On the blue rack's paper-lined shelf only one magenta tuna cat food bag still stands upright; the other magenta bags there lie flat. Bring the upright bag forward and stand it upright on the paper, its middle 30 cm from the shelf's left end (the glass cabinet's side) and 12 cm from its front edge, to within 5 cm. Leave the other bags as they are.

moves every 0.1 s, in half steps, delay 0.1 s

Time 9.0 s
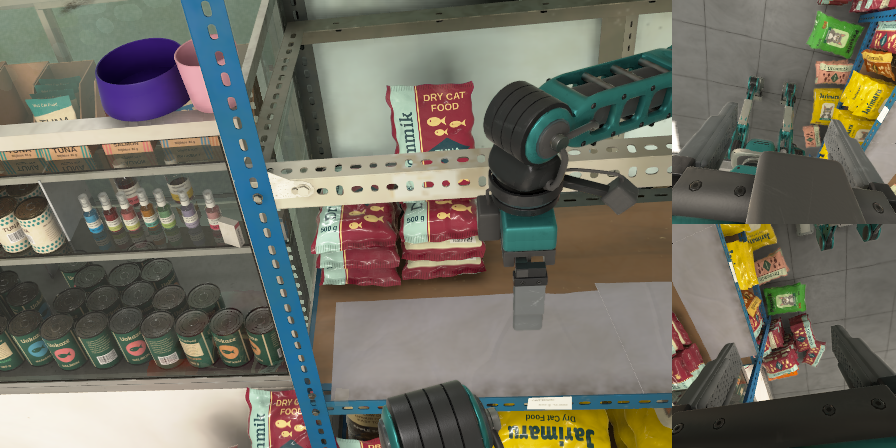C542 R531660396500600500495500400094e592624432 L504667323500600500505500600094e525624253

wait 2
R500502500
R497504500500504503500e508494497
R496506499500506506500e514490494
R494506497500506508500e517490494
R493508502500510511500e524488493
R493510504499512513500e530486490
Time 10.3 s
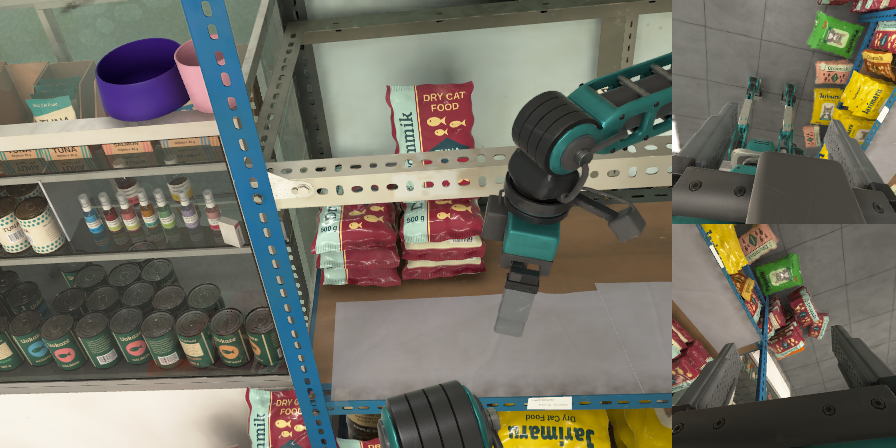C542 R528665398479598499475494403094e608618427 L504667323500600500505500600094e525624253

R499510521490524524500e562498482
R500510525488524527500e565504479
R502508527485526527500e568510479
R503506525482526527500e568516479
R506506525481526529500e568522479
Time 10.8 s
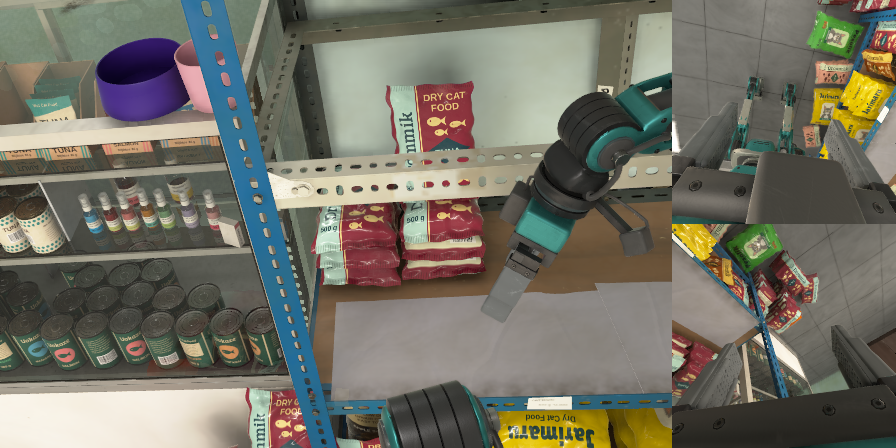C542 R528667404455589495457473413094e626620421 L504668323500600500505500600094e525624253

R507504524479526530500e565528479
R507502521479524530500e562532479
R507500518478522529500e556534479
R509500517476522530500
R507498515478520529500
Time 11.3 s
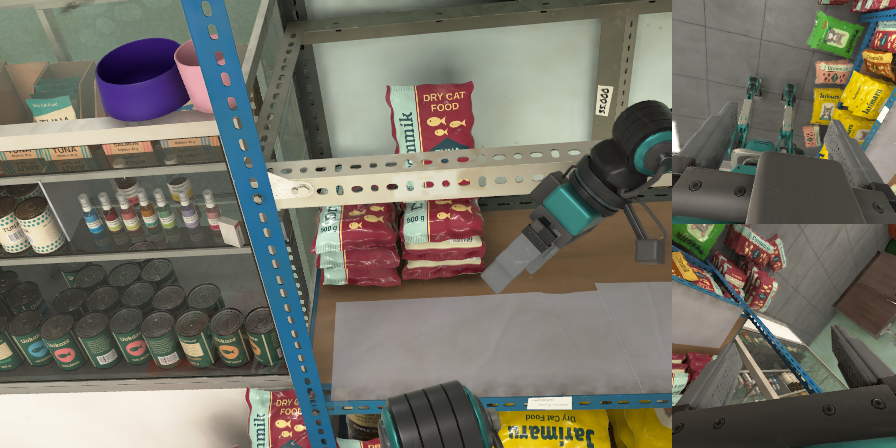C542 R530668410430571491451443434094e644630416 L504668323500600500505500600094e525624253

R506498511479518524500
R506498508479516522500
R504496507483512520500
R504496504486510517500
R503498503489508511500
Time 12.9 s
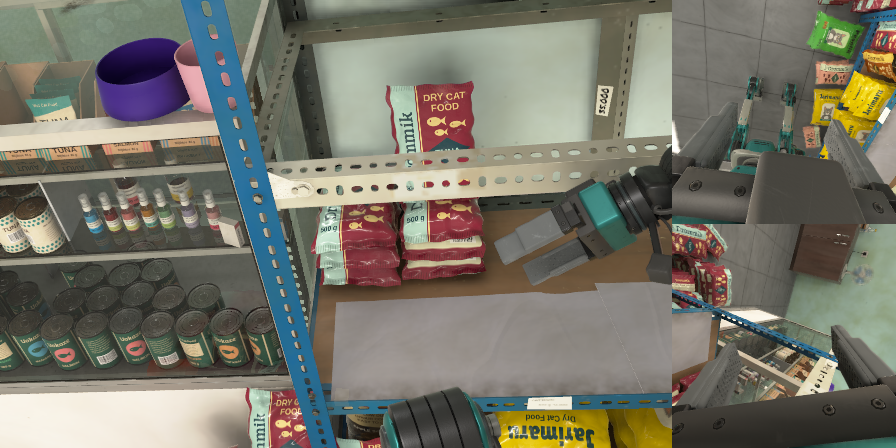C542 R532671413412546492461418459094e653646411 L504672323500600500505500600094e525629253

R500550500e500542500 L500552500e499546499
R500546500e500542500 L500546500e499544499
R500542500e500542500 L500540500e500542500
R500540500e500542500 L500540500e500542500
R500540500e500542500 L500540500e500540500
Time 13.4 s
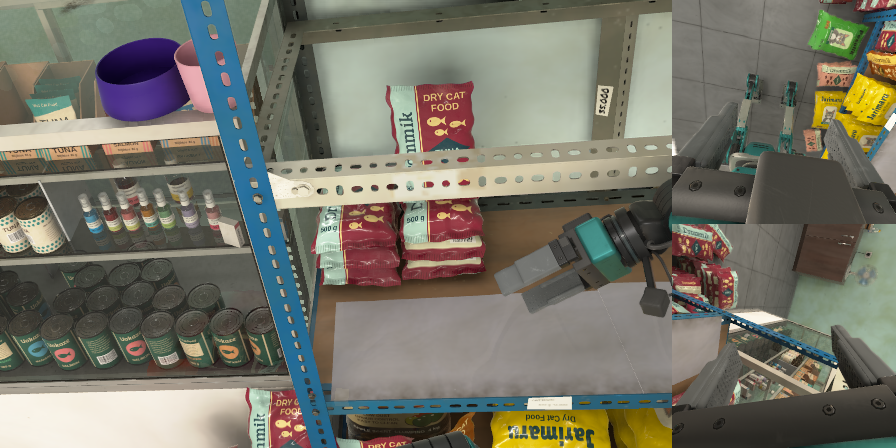C542 R532684413412546492461418459094e653658411 L504685323500600500505500600094e525642253

R500540500e500540500 L500540500e500540500
R500540500e500540500 L500540500e500540500
R500536500e500540500 L500534500e501538501
R500524500e501536499 L500524500e503532503
R500510500e501520499
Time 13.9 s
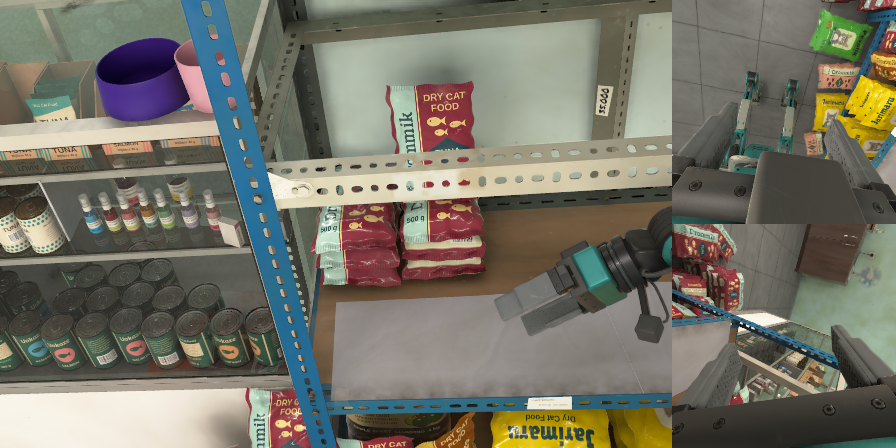C542 R531695413412546491461418459094e653669411 L504695323500600500505500600094e525652253

hold
L500500500
hold
hold
hold
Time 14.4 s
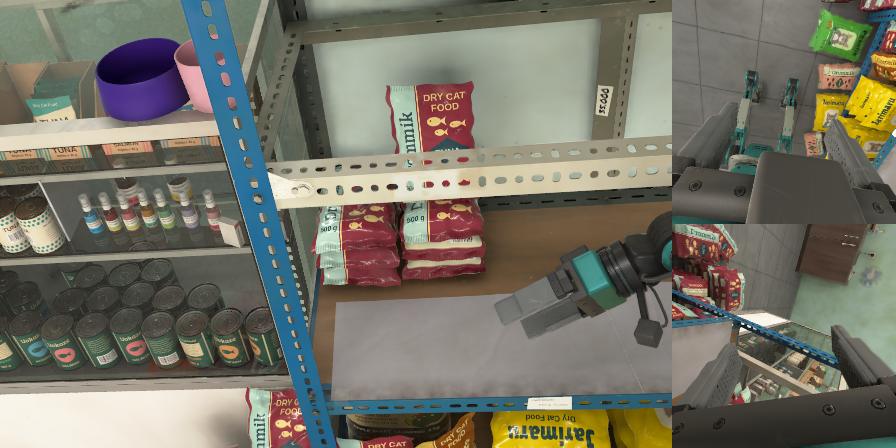C542 R532695413412546492461418459094e653669411 L504696323500600500505500600094e525653253

R497498503497502503500
R489496511490506510500
R481492526480512517500
R475488540472520523500
R472488551465526530500
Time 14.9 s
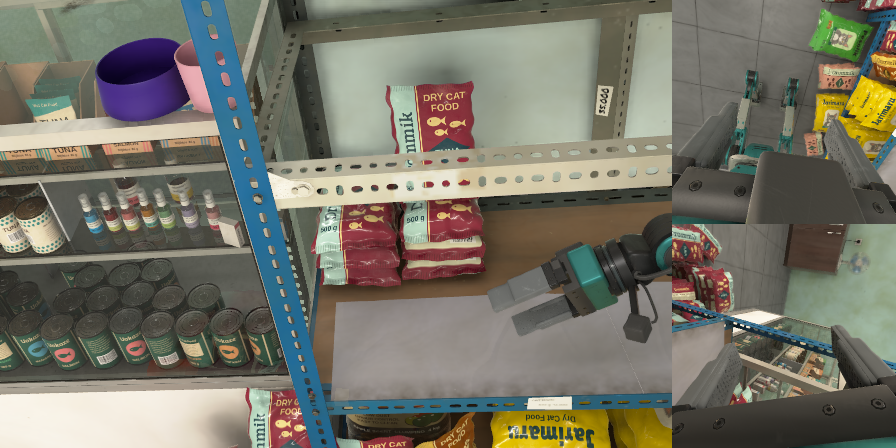C542 R528693419406534494468409474094e652671414 L504696323500600500505500600094e525653253

R473492563461528535500
R477496572458530537500
R484504577458532537500e486530526
R493512574460530536500e483522523
R498516568464528534500
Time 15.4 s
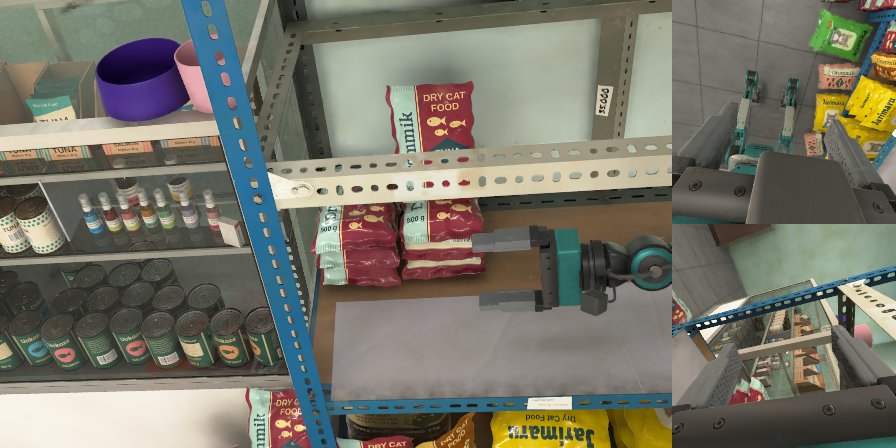C542 R522694438401502515501402518094e648679421 L504696323500600500505500600094e525653253

R504520559469524529500e485518519
R509520548476520522500e483514514
R509516534483516517500e493508510
R506510520490510510500e490506507
R503506508e499504501
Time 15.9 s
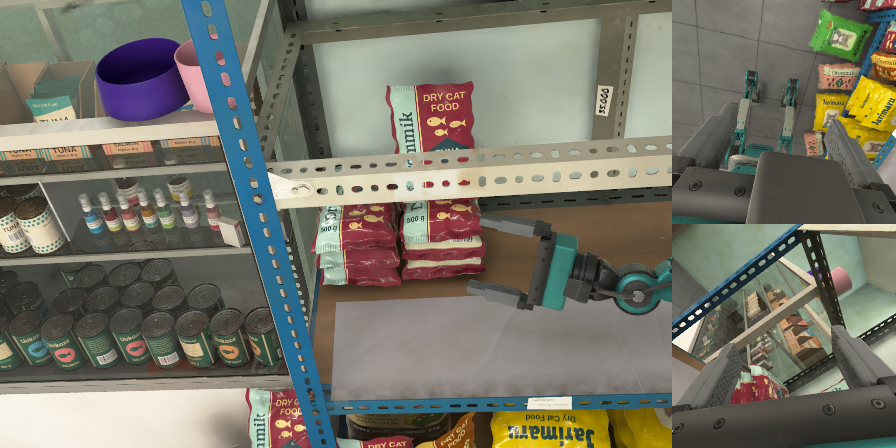C542 R523698450406487533525410535094e645683424 L504696323500600500505500600094e525653253

Re500498500
R500500500500500500500
hold
R499500501
R503496514493500504500
R510492532485500510500
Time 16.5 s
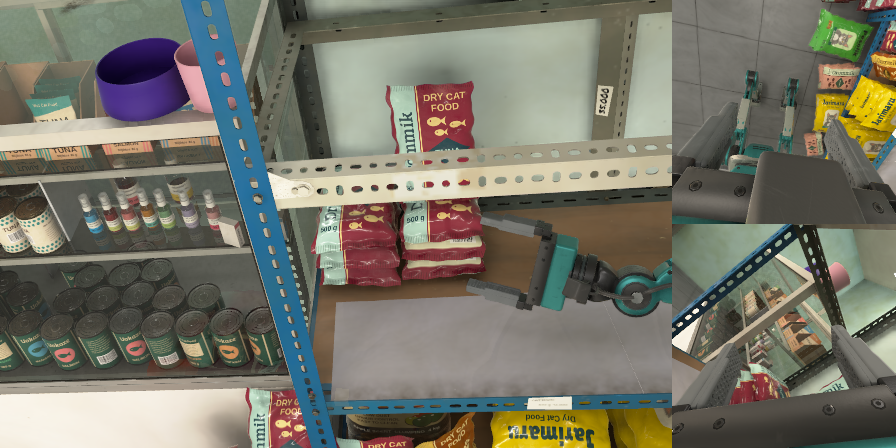C542 R524698450406487533525410536094e645684424 L504696323500600500505500600094e525653253

R518490559473502513500
R525488583462504516500
R530488601458506515500e511554491
R533486613455508512500
R531484617455510512500
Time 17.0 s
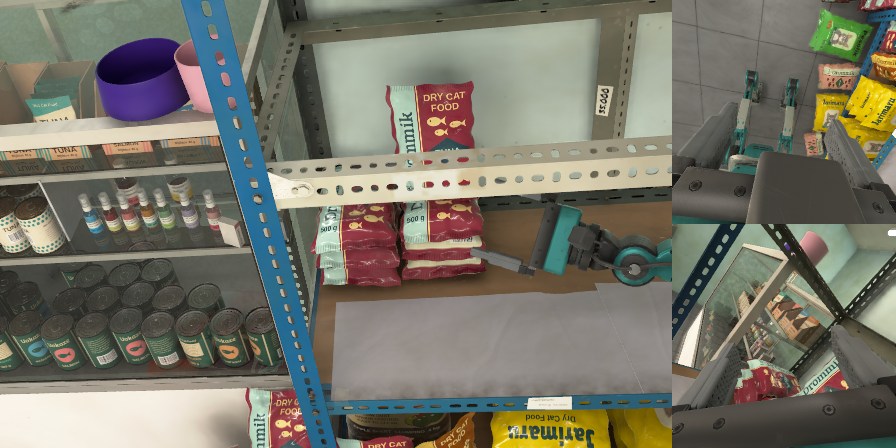C542 R530695472410487541537430561094e647697423 L504696323500600500505500600094e525653253

R531484617456510511500
R531486617456510511500
R533488618456508513500
R531488617459506516500
R531488614461506518500
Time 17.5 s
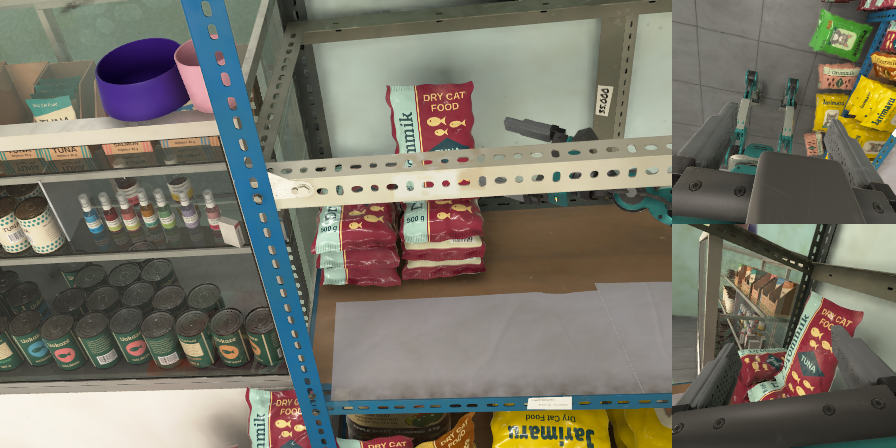C542 R538691505414497551549466580094e637707429 L504696323500600500505500600094e525653253

R530488604465504516500
R527490593469504515500
R521492573478504512500
R513494549485504510500
R507496527492504506500
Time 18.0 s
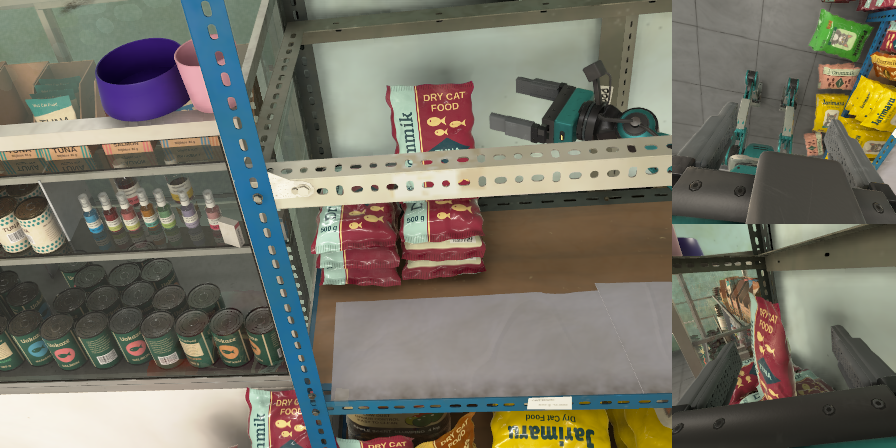C542 R545688530416500554554498584094e624705436 L504696323500600500505500600094e525653253

hold
hold
hold
R483498500500496500500
R465496502501494499500
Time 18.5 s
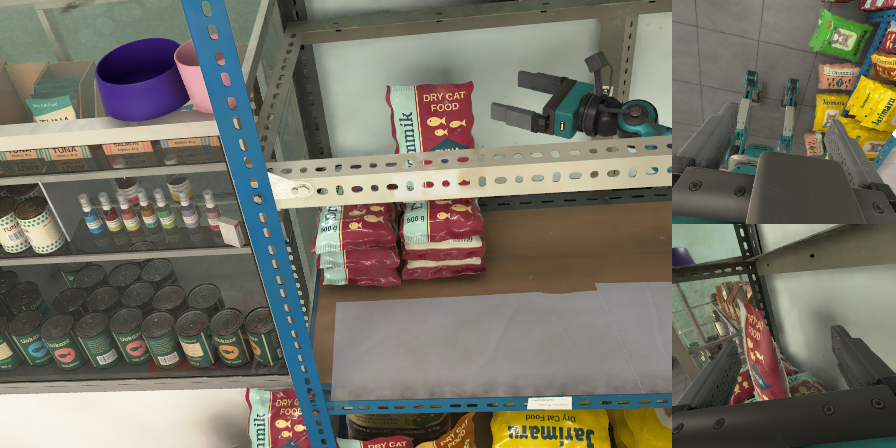C542 R545688532416500554554501584094e622704437 L504696323500600500505500600094e525653253

R449494504501492499500
R443494504500492500500
R439496508500494500500
R439496511500494500500
R441498512
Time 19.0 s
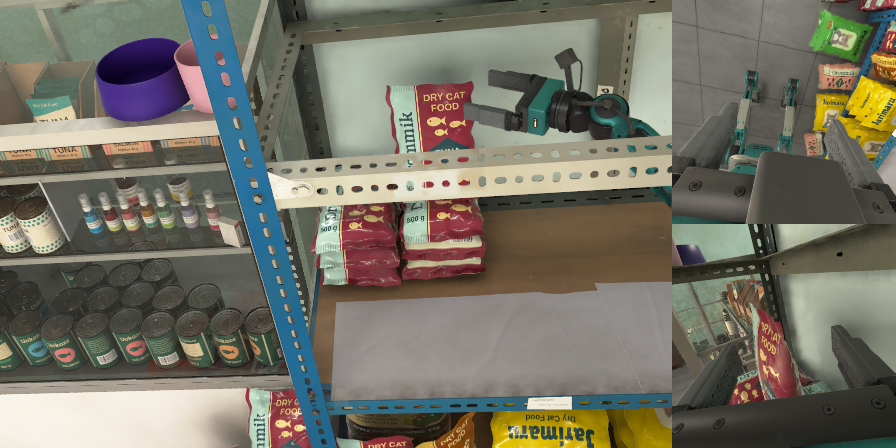C542 R531687533413500549549500587094e608699441 L504696323500600500505500600094e525653253

R445500514500498500500
R455500512
R465498510
R472500509
R479500507
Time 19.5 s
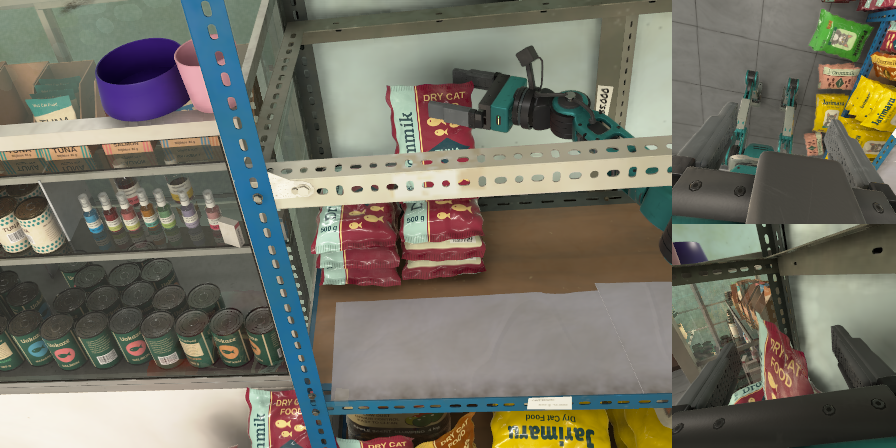C542 R518686536412500547547500588094e594691443 L504696323500600500505500600094e525653253

R487500504
hold
R500500500
R500500500500500500460
R500500500500500500460
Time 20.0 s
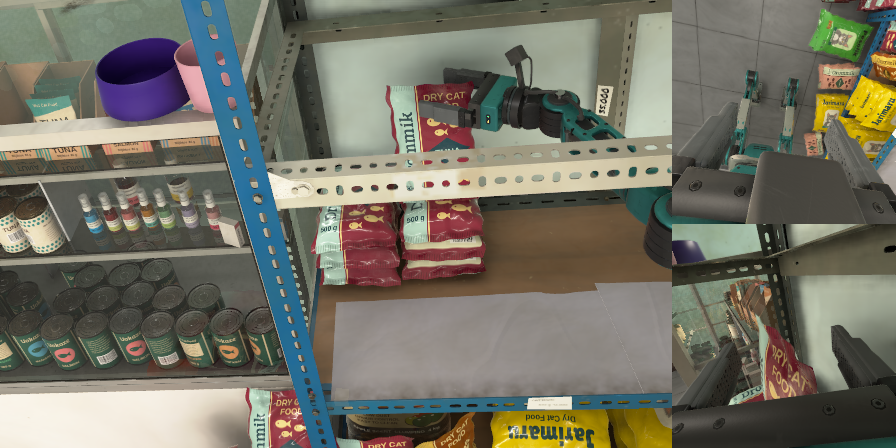C542 R516686537412500547547500588094e591689442 L504696323500600500505500600094e525653253

R500500500501500499460
R500500500500500500460
R500500500500500500460
R500500500500500500460
R500498500500500500460
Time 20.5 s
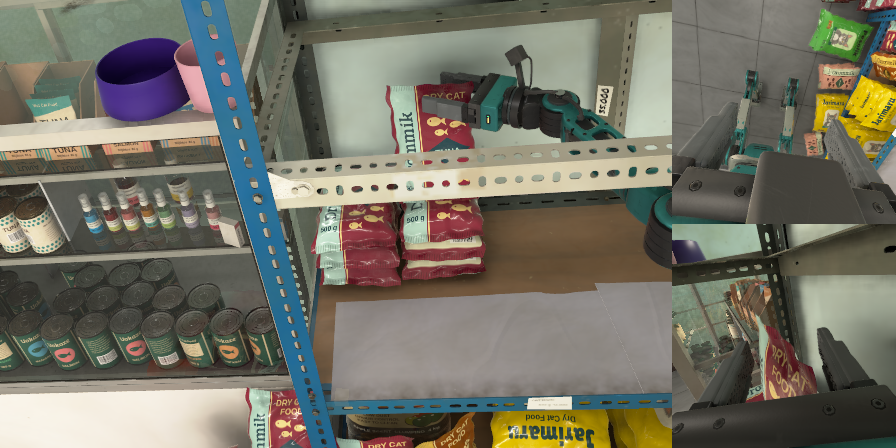C542 R516686537412500547547500588058e591689442 L504696323500600500505500600094e525653253

R500500500500500500460
R500500500500500500460
R500500500500500500464
hold
hold
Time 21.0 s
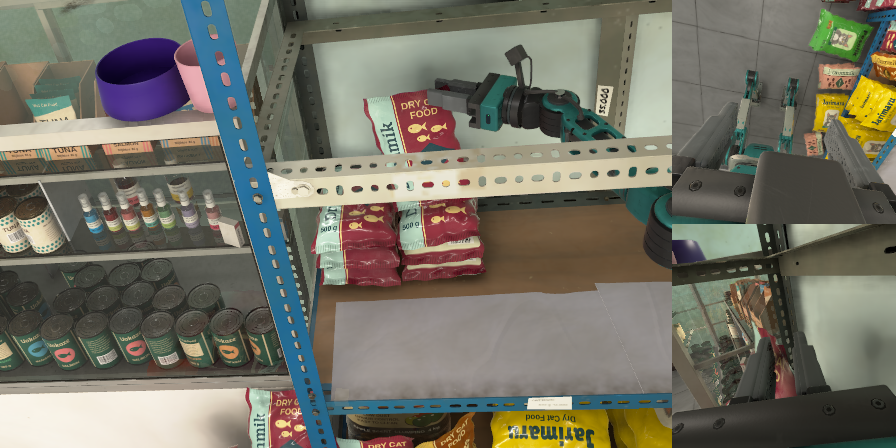C542 R516686537412500547547500588013e591689442 L504696323500600500505500600094e525653253

hold
hold
R500498500
R500484500501500504500
R500468497504498510500
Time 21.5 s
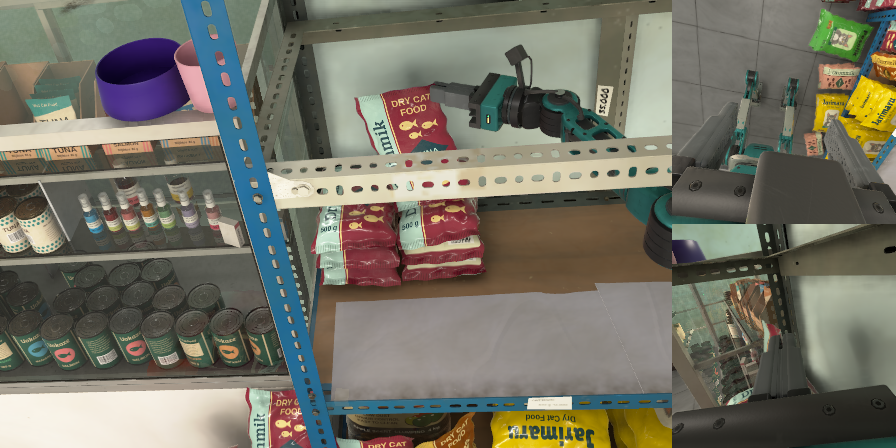C542 R516686537412500547547500588002e591689442 L504696323500600500505500600094e525653253

R500458494506498511500
R500452492507498513500
R500448489507498515500
R498450484507496515500
R498458479507494513500
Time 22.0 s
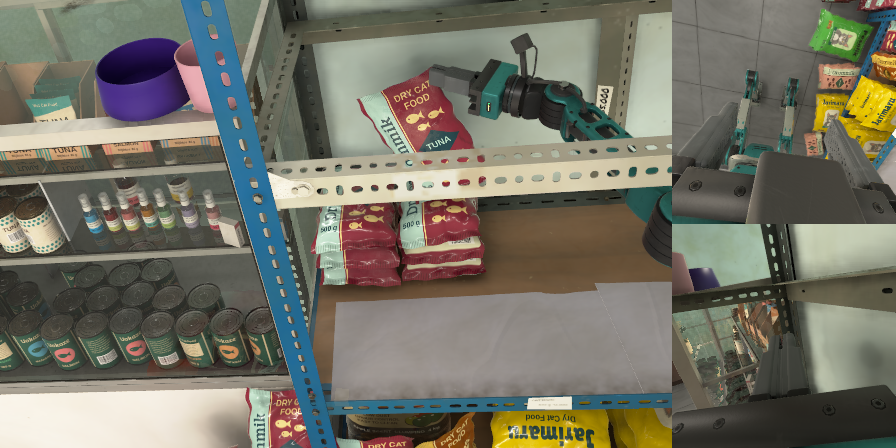C542 R515673535412486545545500589002e592689442 L504696323500600500505500600094e525653253

R500468475506494511500
R500482483
R498492493
R500496497501498501500
hold
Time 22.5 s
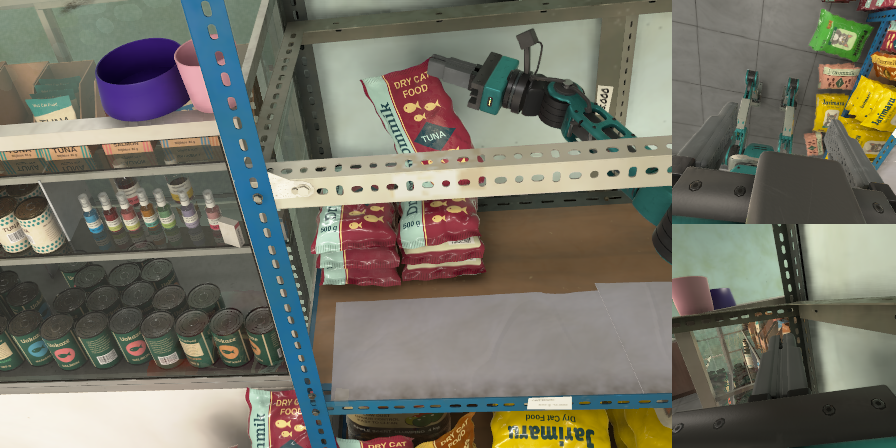C542 R515669532411481542543500590002e595690443 L504696323500600500505500600094e525653253

hold
hold
hold
R499494496
hold
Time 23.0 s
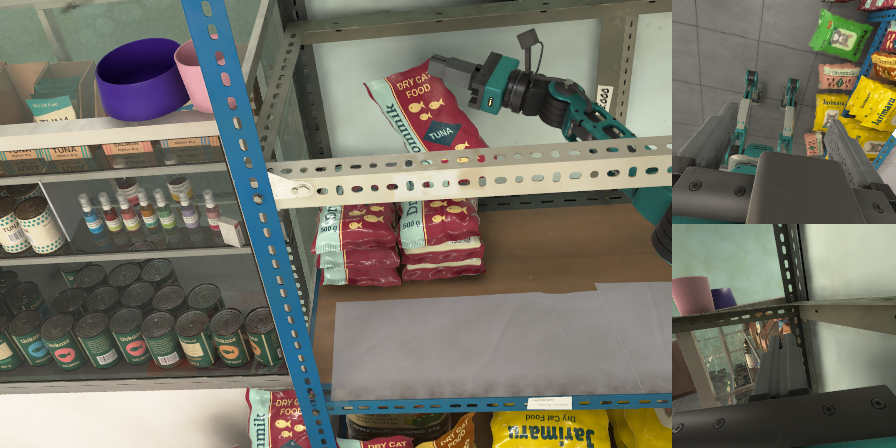C542 R515669532411481542542500591002e595690443 L504696323500600500505500600094e525653253

hold
hold
hold
hold
hold
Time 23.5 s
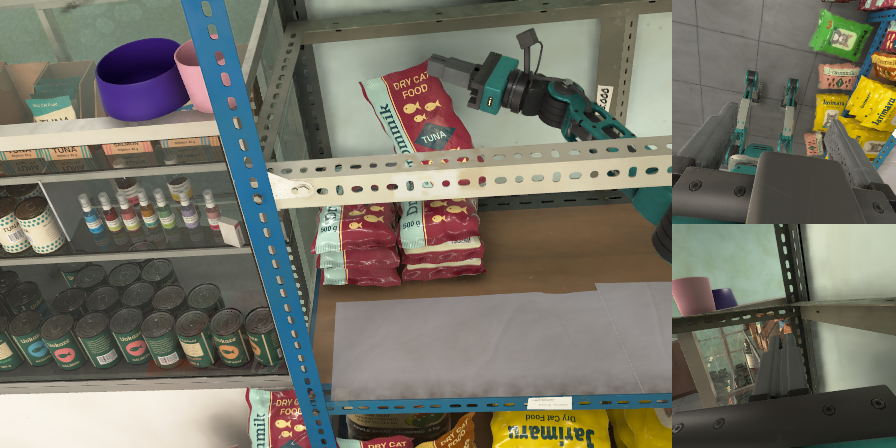C542 R515669531411481541542500591002e595690443 L504696323500600500505500600094e525653253

hold
hold
hold
hold
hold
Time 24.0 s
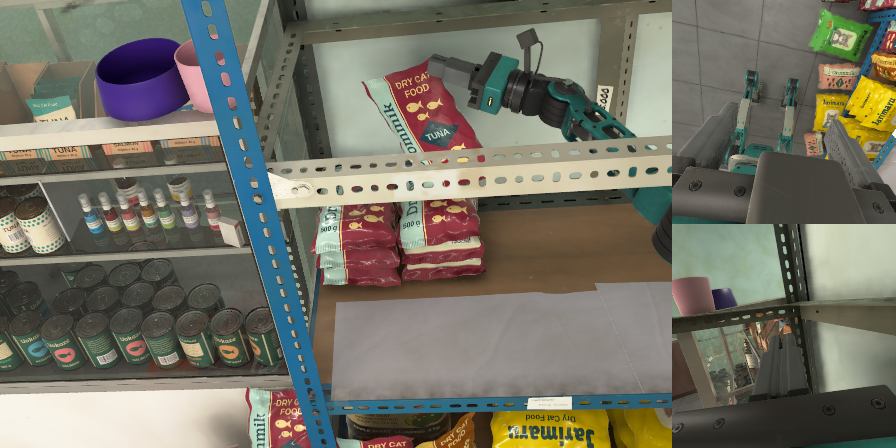C542 R515669531411481542542500591002e595690443 L504696323500600500505500600094e525653253

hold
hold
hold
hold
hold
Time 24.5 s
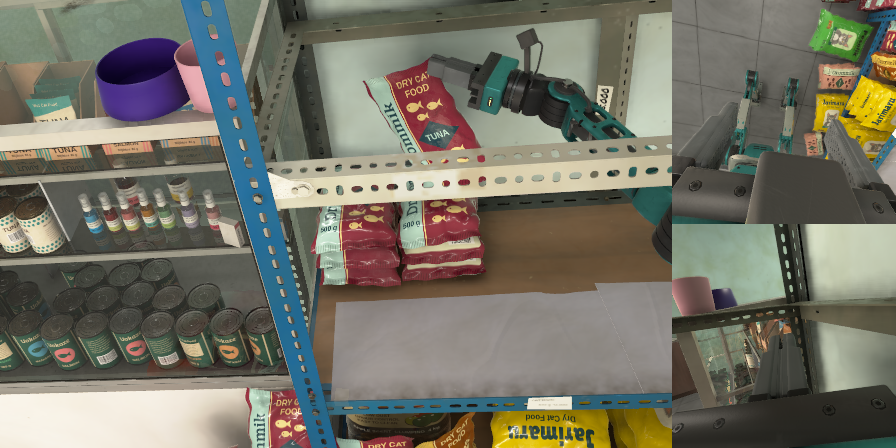C542 R515669531411481542542500591002e595690443 L504696323500600500505500600094e525653253

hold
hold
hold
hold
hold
